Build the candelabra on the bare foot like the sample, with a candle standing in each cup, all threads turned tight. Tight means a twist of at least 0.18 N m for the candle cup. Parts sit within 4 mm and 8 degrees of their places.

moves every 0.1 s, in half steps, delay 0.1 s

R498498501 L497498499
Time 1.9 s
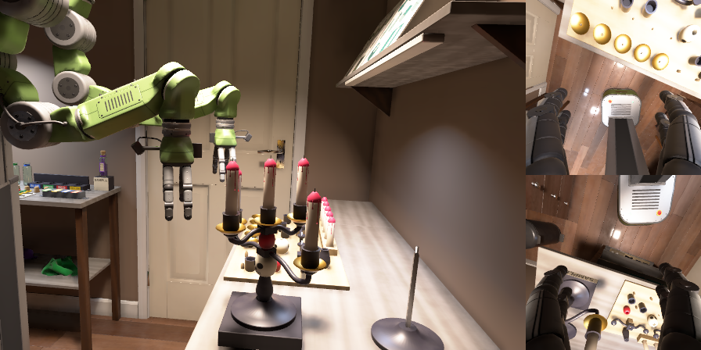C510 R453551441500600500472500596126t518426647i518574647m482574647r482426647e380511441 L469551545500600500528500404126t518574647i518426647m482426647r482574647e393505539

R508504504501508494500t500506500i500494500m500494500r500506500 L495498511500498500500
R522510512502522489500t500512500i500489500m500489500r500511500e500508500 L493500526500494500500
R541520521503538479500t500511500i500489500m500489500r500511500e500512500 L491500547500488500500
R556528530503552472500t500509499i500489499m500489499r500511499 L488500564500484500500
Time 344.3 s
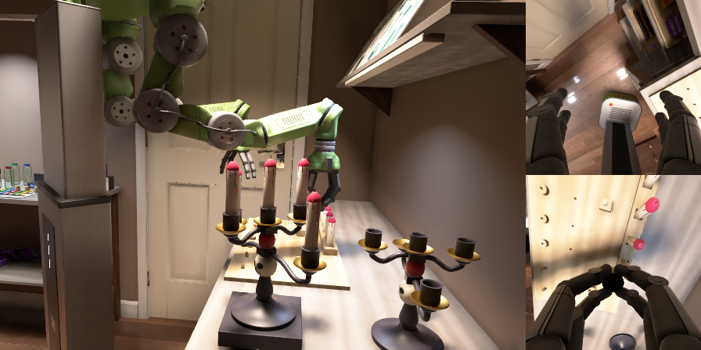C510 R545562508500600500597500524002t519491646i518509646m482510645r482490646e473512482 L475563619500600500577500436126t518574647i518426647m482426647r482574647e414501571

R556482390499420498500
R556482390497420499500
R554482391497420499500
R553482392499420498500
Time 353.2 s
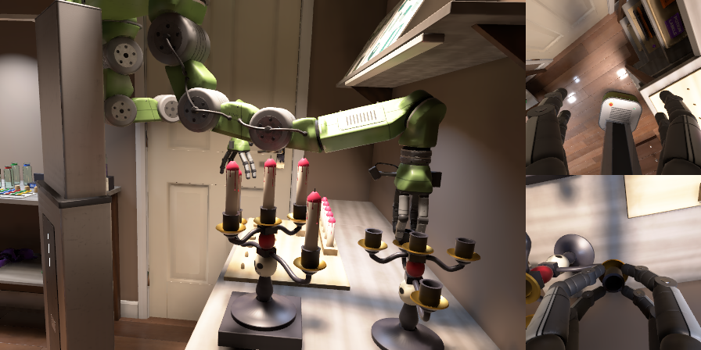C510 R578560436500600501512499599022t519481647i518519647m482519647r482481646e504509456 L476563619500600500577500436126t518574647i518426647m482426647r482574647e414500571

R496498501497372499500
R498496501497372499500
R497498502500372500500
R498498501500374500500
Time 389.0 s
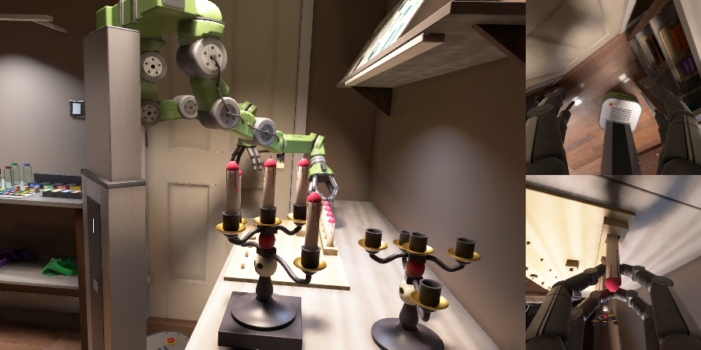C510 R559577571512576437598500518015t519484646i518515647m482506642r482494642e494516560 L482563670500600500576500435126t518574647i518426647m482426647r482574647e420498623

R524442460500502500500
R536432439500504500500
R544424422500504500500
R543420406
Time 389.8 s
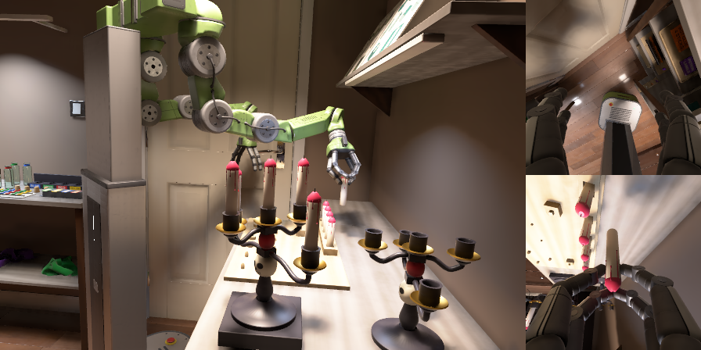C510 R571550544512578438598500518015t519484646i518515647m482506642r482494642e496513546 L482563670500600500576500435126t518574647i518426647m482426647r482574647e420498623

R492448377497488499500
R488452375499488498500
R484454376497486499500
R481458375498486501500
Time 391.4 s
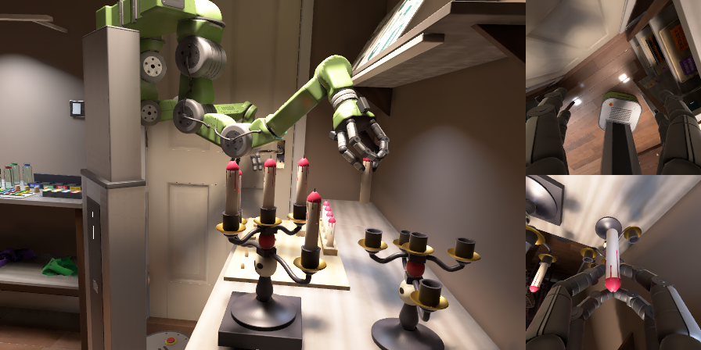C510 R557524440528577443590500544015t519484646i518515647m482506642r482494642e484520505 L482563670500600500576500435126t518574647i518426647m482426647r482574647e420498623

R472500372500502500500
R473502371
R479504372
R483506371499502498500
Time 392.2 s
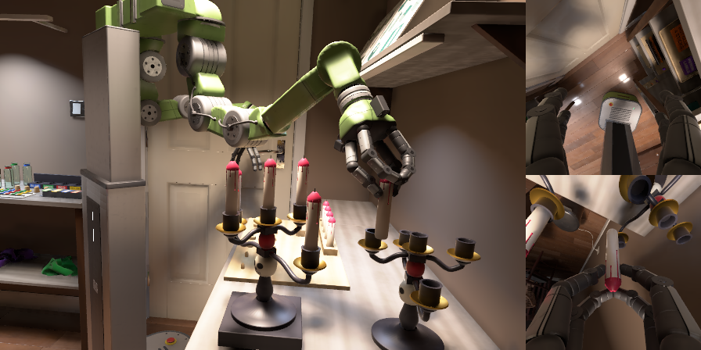C510 R551526387527577443591500542015t519484646i518515647m482506642r482494642e489508477 L482563670500600500576500435126t518574647i518426647m482426647r482574647e420498623

R562532441
R561528476
R550520495
R528510505
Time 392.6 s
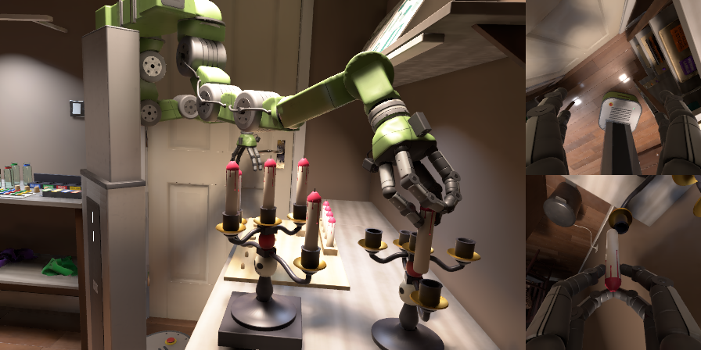C510 R561532372527577443591500542015t519484646i518515647m482506642r482494642e496499467 L482562669500600500576500435126t518574647i518426647m482426647r482574647e420498623

R511502505
hold
hold
hold
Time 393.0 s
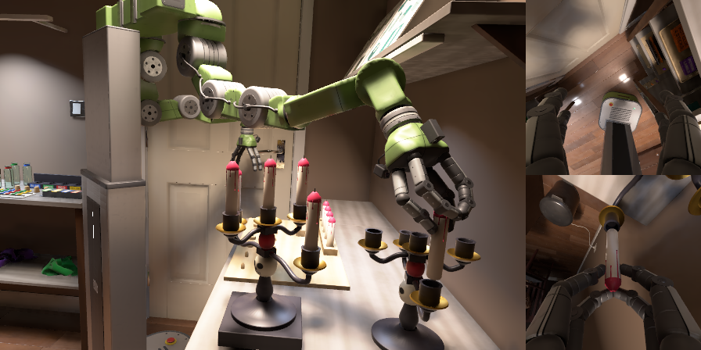C510 R565534373527577442591500542015t519484646i518515647m482506642r482494642e498497467 L482563670500600500576500435126t518574647i518426647m482426647r482574647e420498623

hold
R499498503
R498498504
hold
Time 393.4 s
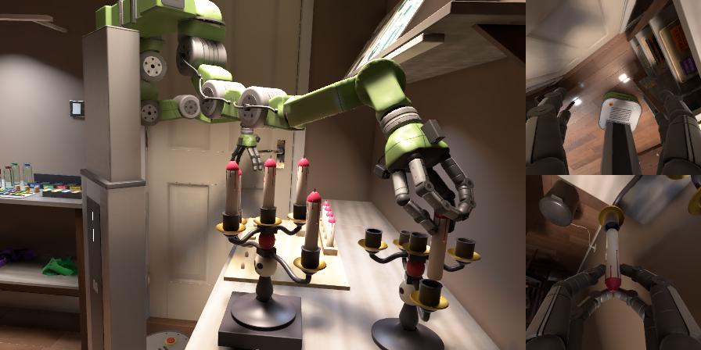C510 R565534373527577442591499542015t519484646i518515647m482506642r482494642e498497467 L482563670500600500576500435126t518574647i518426647m482426647r482574647e420498623

R497496502
hold
hold
hold
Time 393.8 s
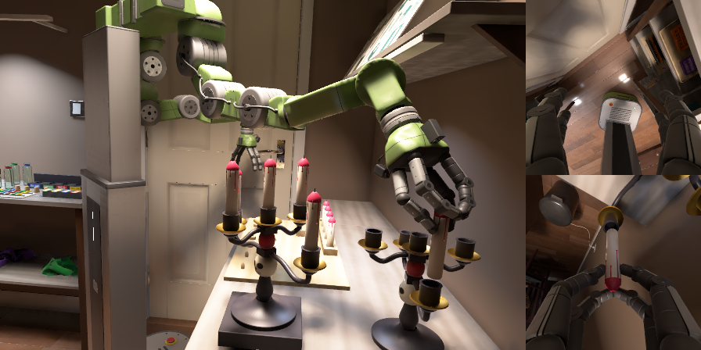C510 R565534373527577442591499542015t519484646i518515647m482506642r482494642e498497467 L482563670500600500576500435126t518574647i518426647m482426647r482574647e420498623

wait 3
R496498501
R493498500
hold
R496496501
hold
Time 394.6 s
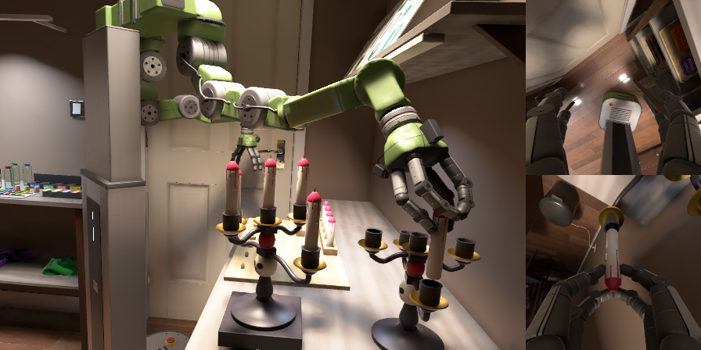C510 R565534373527577442591499542015t519484646i518515647m482506642r482494642e498498467 L482563670500600500576500435126t518574647i518426647m482426647r482574647e420498623

hold
R497502502e499490503 Le503490501
R495508503499500503500e498492504
R494510502e498498504
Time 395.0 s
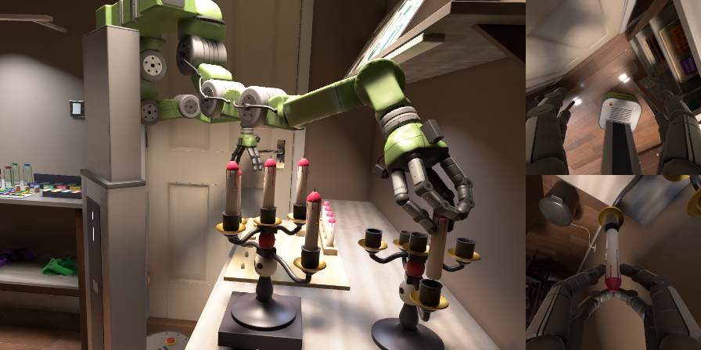C510 R565534373527577442591499542015t519484646i518515647m482506642r482494642e498497467 L482562670500600500576500435126t518574647i518426647m482426647r482574647e420497623

R494514502
R497510499
R498514501
R497516502
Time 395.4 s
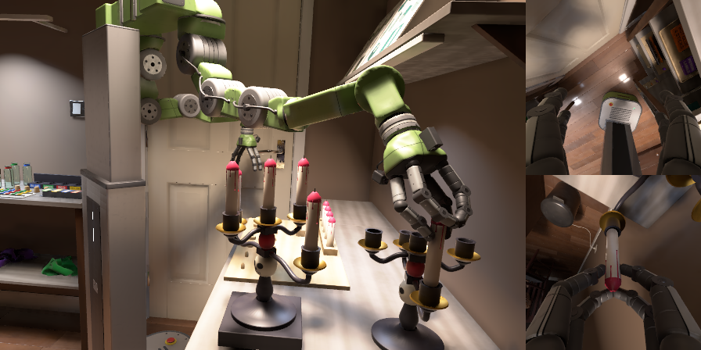C510 R565538373526577442591501542015t519484646i518515647m482506642r482494642e498497468 L482563670500600500576500435126t518574647i518426647m482426647r482574647e420497623

R496516501t500509497i500487496m500496499r500504499
R496512501t500503499i500496499m500499500r500501500
R497506499t500499500i500501500m500501500r500499500
Rt500499500
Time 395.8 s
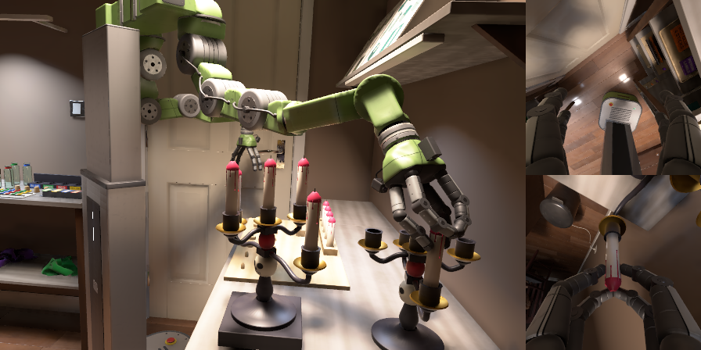C510 R565541373526577442591501542017t519483647i518516647m482507643r482493643e498498468 L482563670500600500576500435126t518574647i518426647m482426647r482574647e420497623

Rt500498500i500502500m500502500r500498500
R496500501t500498500i500502500m500503500r500497500
Rt500494500i500506500m500508501r500492501
Rt500491500i500509500m500514503r500485503
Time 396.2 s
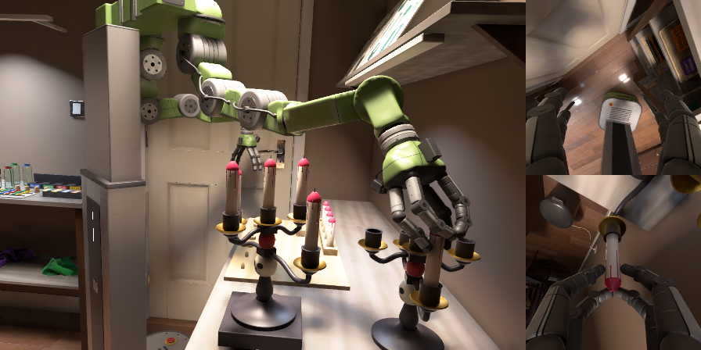C510 R565541373526577442591501542022t519481647i518518647m482509643r482491643e498499468 L482563670500600500576500435126t518574647i518426647m482426647r482574647e420497623

Rt500493500m500514503r500485503
Rm500511502r500489502
Rm500507501r500494501
Rr500496501
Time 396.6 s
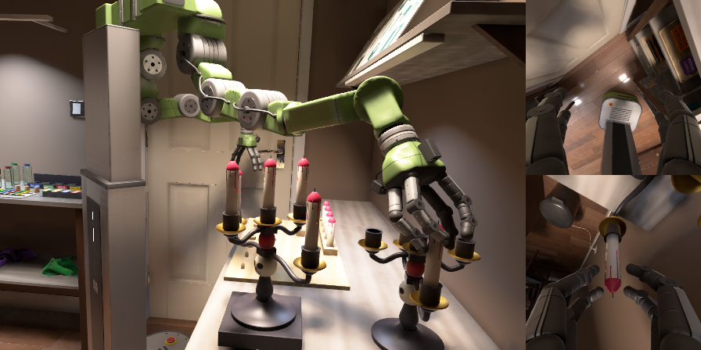C510 R565541373526577442591501542037t519473647i518526647m482523646r482477646e498499468 L482563670500600500576500435126t518574647i518426647m482426647r482574647e420497623

hold
R495494503
R491478516
R484462530
R481454547499498498500
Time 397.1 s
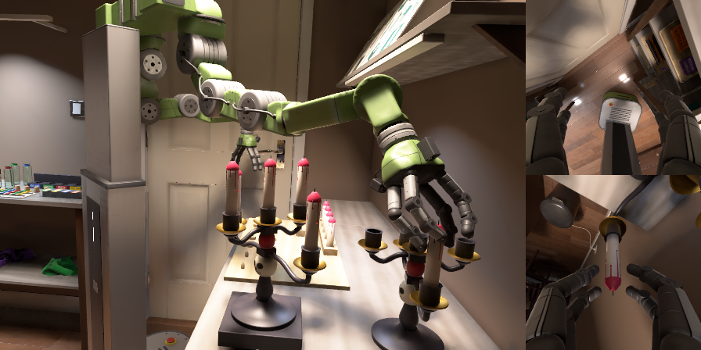C510 R564540374526577442591501542038t519473647i518527647m482526646r482473647e497499469 L482563670500600500576500435126t518574647i518426647m482426647r482574647e420497623

R478454561m500501501
R485472585
R493492604500500500500i500501500r500499500
R498512619
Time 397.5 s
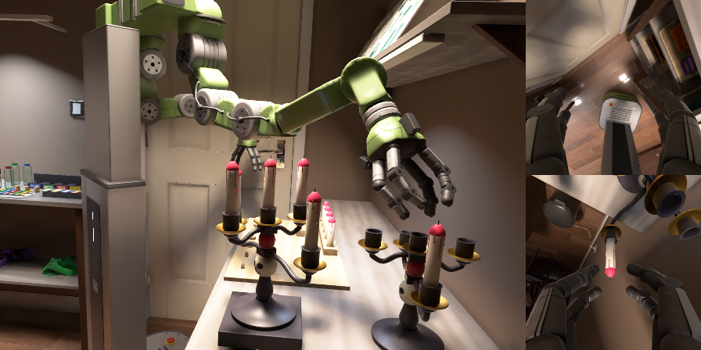C510 R561532386528576442590500543038t519473647i518527647m482527647r482473647e493506477 L482563670500600500576500435126t518574647i518426647m482426647r482574647e420497623

R501518627499500498500
R502524629
R504528628499502498500t500499500m500501500r500499500
R506530626
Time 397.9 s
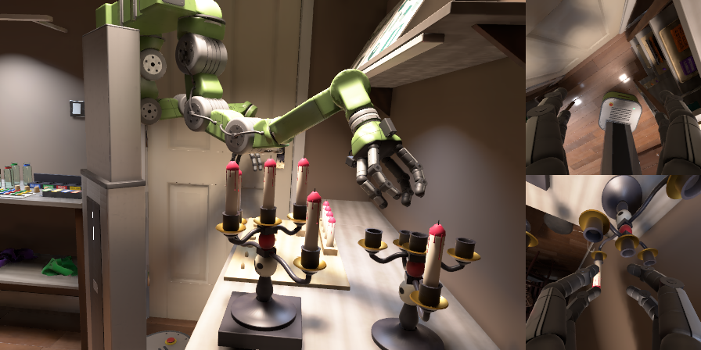C510 R561534408528576441590500543039t519473647i518528647m482527647r482472647e488517493 L482563670500600500576500435126t518574647i518426647m482426647r482574647e420497623

R504532628498500501500
R506532626
R507534628500500500500t500499500i500501500
R507532628499500498500
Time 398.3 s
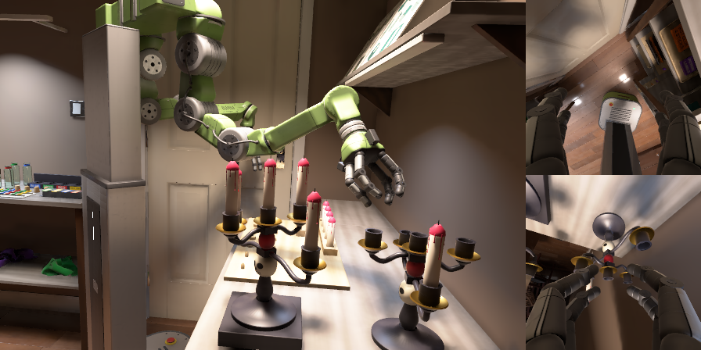C510 R562541437528575440590501543040t519472647i518528647m482528647r482472647e481523507 L482563670500600500576500435126t518574647i518426647m482426647r482574647e420497623

R504534628499500498500
R503532626499500498500
R502532629i500501500m500501500r500499500
R502530629499498498500
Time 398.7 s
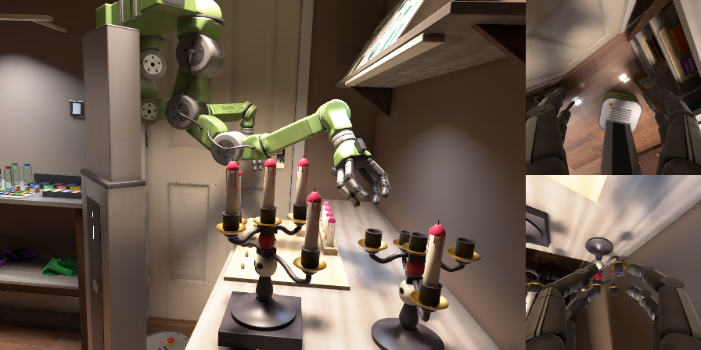C510 R564547459529574439590500543041t519471647i518528647m482528647r482472647e475527517 L482563670500600500576500435126t518574647i518426647m482426647r482574647e420497623

R501530630
R499526628499496498500
R498526629497496499500t500499500m500501500r500499500
R495522629497494499500
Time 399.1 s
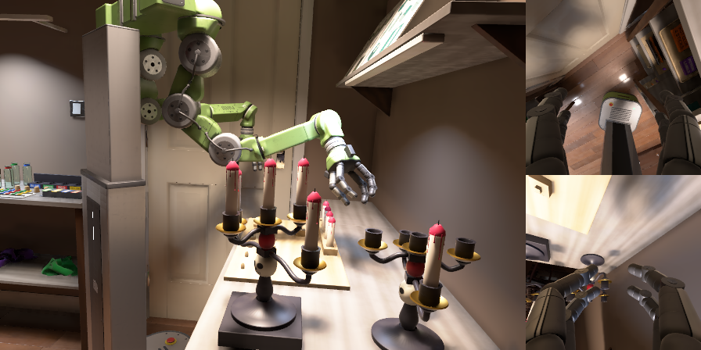C510 R564553488531572438590500544042t519471647i518529647m482529647r482471647e471529524 L482563670500600500576500435126t518574647i518426647m482426647r482574647e420497623

R493520630499494498500
R491516629499494498500
R486514630499492498500t500499500i500501500m500501500r500499500
R483512629497490499500
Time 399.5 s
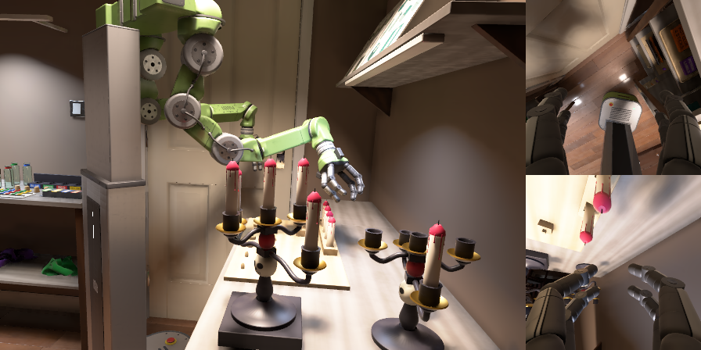C510 R564557511533571437588500547043t519470647i518529647m482530647r482470647e471529529 L482563670500600500576500435126t518574647i518426647m482426647r482574647e420497623

R481512629497488499500
R478514628499486498500
R474518626498484497500i500501500
R472528608498484497500
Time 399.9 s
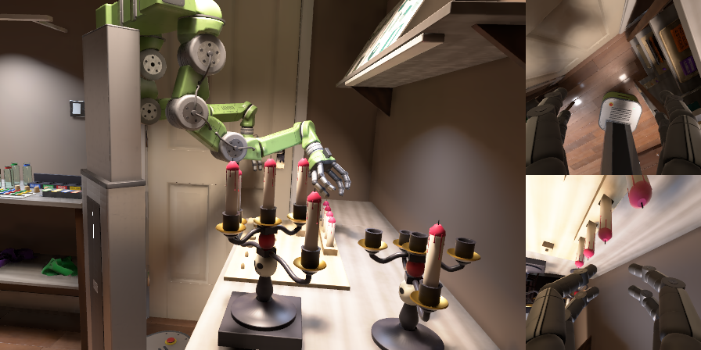C510 R561559537538568438585500553044t519469647i518530647m482530647r482470647e472528536 L482563670500600500576500435126t518574647i518426647m482426647r482574647e420497623

R472536587499484498500
R475538556500486500500
R478534529500490500500
R487522509500494500500
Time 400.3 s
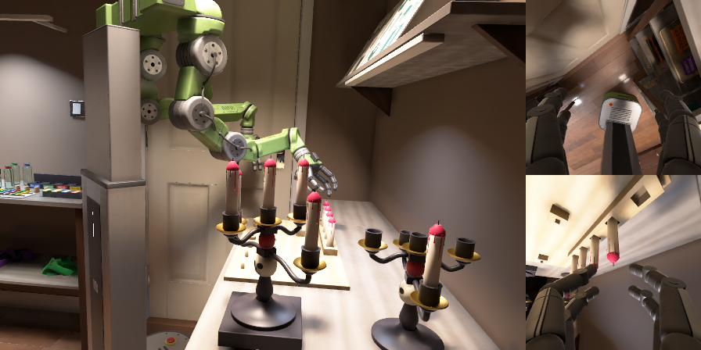C510 R555566559547566442578500563045t519469647i518531647m482530647r482470647e471528542 L481563670500600500576500435126t518574647i518426647m482426647r482574647e420497623

hold
hold
hold
hold
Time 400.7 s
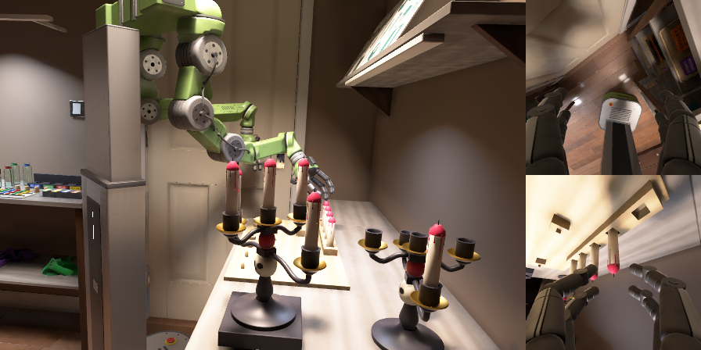C510 R554569561548566443576500565045t519469647i518531647m482530647r482470647e469529541 L481563670500600500576500435126t518574647i518426647m482426647r482574647e420497623

hold
R501500497
hold
Re500512500
R499498498
hold
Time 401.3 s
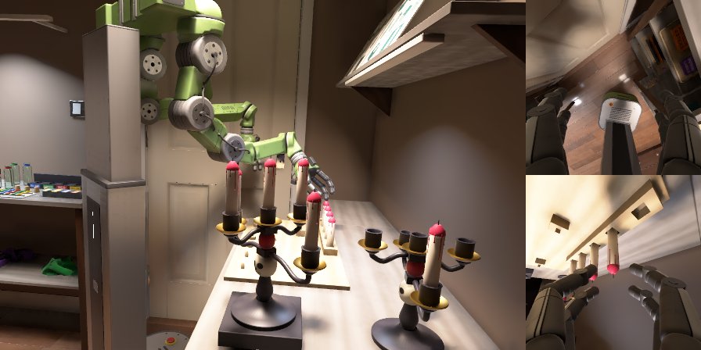C510 R554569561548566443576500565045t519469647i518531647m482530647r482470647e470530541 L481563670500600500576500435126t518574647i518426647m482426647r482574647e420497623

hold
hold
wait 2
R508516487t500503499i500496499m500496499r500503499e502488496 Le502490503
R516532477501500502500t500506499i500491498m500491498r500508499e506492494
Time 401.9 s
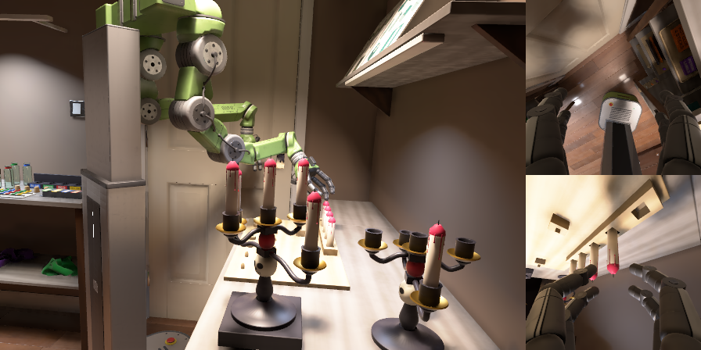C510 R554570560548566443576500565045t519469647i518531647m482530647r482470647e470530541 L481563670500600500576500435126t518574647i518426647m482426647r482574647e420497623

R520538472t500505500i500494500m500494500r500505500e506500494
R516534477t500509500i500491500m500492500r500508500
R510518486t500511501i500489501m500490501r500511501
Rt500512500i500488500m500488500r500511500
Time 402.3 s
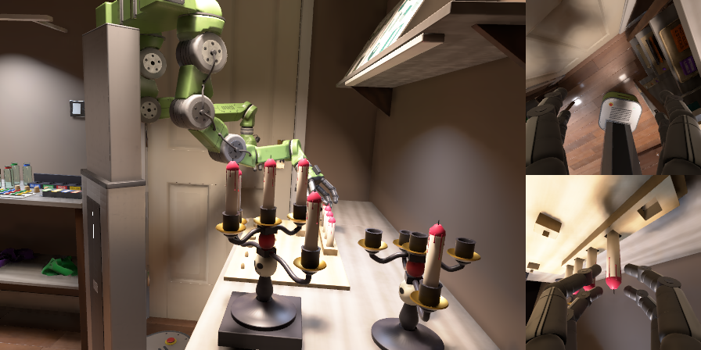C510 R558577556548567443576500564028t519478646i518522647m482522646r482477646e471530540 L482563670500600500576500435126t518574647i518426647m482426647r482574647e420496623

Rt500505500i500499500m500496500r500505500
Rt500504498i500493497m500494498r500505498
Rt500507496i500486493m500490495r500509495
Rt500510495i500481492m500486494r500513494
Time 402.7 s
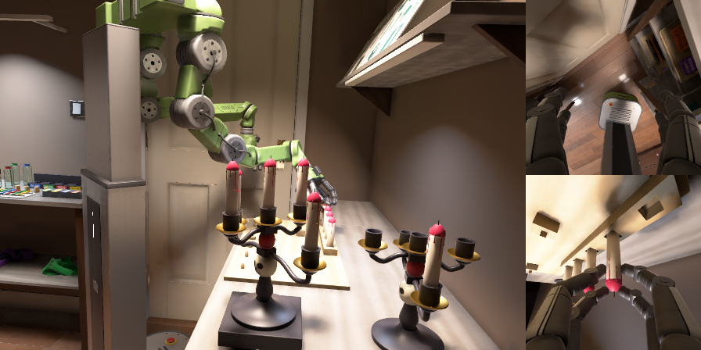C510 R558577555548567443576500565018t519484647i518518647m482514646r482485646e471530540 L481563670500600500576500435126t518574647i518426647m482426647r482574647e420496623

Ri500483493m500490495
Rt500512495i500483494m500493497r500507497
Rt500512496r500506498
hold
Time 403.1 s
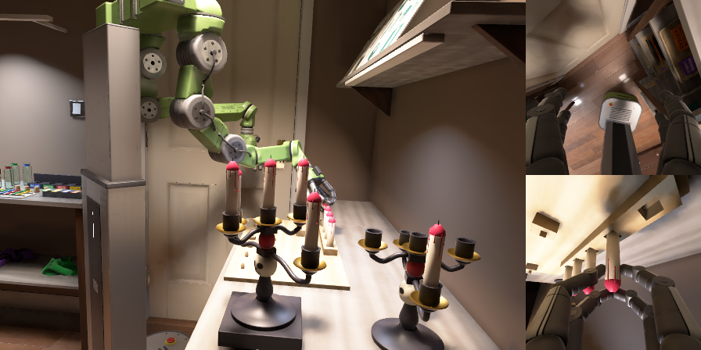C510 R558577555548567443576500565016t519484646i518516646m482505642r482493642e471530540 L482563670500600500576500435126t518574647i518426647m482426647r482574647e420496623

hold
R499480498
R501462497
R509448492502502499500
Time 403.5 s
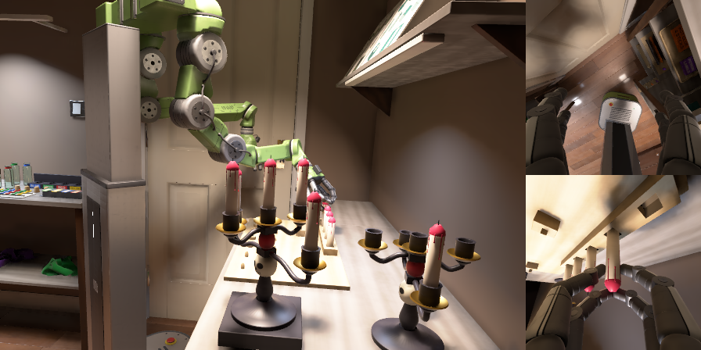C510 R558575555548567443576500565016t519484647i518516646m482505643r482493643e470530540 L482563670500600500576500435126t518574647i518426647m482426647r482574647e420496623

R520446479
R534444458500500500500
R543448435500496500500
R550450413500494500500
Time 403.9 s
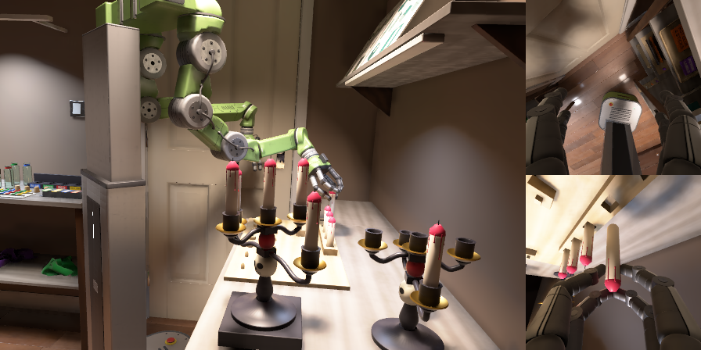C510 R562565551548567444577500564016t519484647i518516646m482505643r482493643e472528539 L481563670500600500576500435126t518574647i518426647m482426647r482574647e420496623

R554450401499490498500
R554452394499488498500
R551452393499486498500
R546452392499486498500
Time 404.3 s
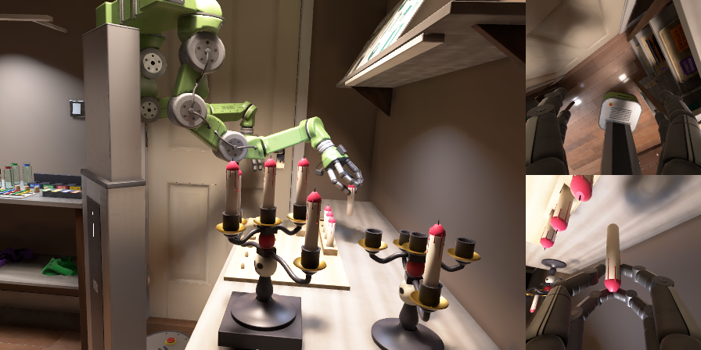C510 R575554530552568447572499570016t519484647i518516646m482505643r482493643e473527533 L482563670500600500576500435126t518574647i518426647m482426647r482574647e420496623

R539452389499484498500
R531448388499482498500
R519446386499480498500
R505444386499478498500
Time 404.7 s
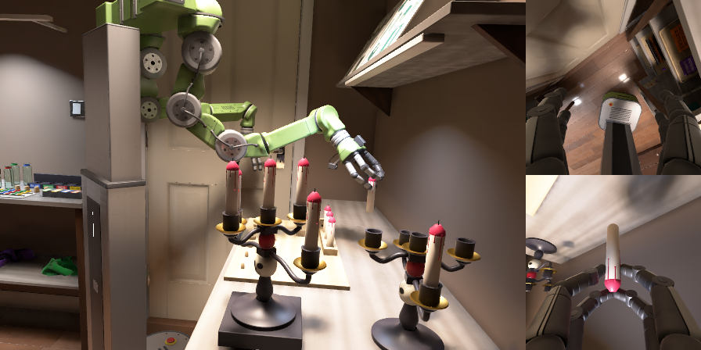C510 R583545507558567454563499578016t519484647i518516646m482505643r482493643e474526527 L482563670500600500576500435126t518574647i518426647m482426647r482574647e420496623

R492444385500476500500
R482444384500476500500
R480448381497476499500
R486458379497480499500
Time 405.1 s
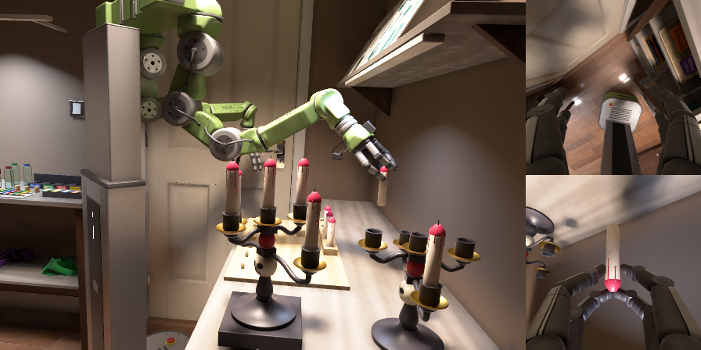C510 R582534484565568465549499587016t519484647i518516646m482505643r482493643e473524520 L482563670500600500576500435126t518574647i518426647m482426647r482574647e420496623

R495468378497486499500
R501476376499490498500
R507482375500492500500
R509484373500492500500
